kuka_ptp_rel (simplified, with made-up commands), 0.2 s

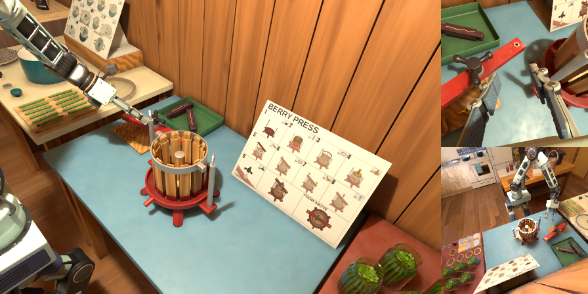R joints -43 28 -3 117 -68 47 103, 518 155 187, 57 -42 -70, -27 -91 33, 51. Torso joints 331. Base. Camera 79 -570 787, 58 48 -66, 68 -73 7

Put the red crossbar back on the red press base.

PTP_REL {A1 7.15, A2 -1.34, A3 1.84, A4 -4.11, A5 11.39, A6 -6.34, A7 -3.15}
